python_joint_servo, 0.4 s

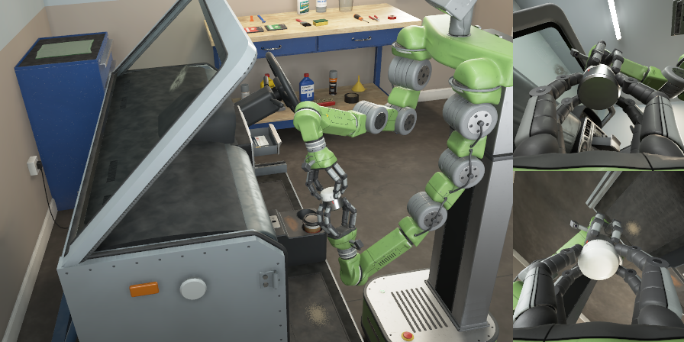R joints -30 17 80 17 132 159 -166, 462 119 584, -22 24 -94, 68 -65 -33, 43, tips 19 -29 146, 18 30 146, -18 31 146, -18 -31 146. L joints -1 0 20 34 -74 146 90, 454 129 546, 22 -25 94, -91 -40 11, 44, tips 19 30 146, 18 -29 146, -18 -30 146, -18 31 146. Torso joints 607. Camera 869 1418 1429, -12 -86 -49, -98 17 -5
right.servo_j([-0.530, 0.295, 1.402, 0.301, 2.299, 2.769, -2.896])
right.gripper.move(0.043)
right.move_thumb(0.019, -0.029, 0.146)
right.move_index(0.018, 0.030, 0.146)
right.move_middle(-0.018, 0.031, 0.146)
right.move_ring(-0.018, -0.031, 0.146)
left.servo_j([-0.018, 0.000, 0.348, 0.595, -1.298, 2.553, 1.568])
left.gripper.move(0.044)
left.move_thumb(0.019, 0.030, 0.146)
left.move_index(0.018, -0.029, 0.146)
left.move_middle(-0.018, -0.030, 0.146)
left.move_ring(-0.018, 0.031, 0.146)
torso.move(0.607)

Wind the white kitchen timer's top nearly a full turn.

right.servo_j([-0.528, 0.286, 1.382, 0.344, 2.277, 2.800, -2.185])
right.gripper.move(0.029)
right.move_thumb(0.019, -0.008, 0.138)
right.move_index(0.018, -0.002, 0.134)
right.move_middle(-0.018, -0.001, 0.135)
right.move_ring(-0.018, 0.002, 0.134)
left.servo_j([-0.018, 0.005, 0.340, 0.594, -1.301, 2.557, 1.561])
left.gripper.move(0.029)
left.move_thumb(0.019, 0.004, 0.136)
left.move_index(0.020, 0.009, 0.130)
left.move_middle(-0.016, 0.009, 0.130)
left.move_ring(-0.016, -0.008, 0.130)
torso.move(0.608)
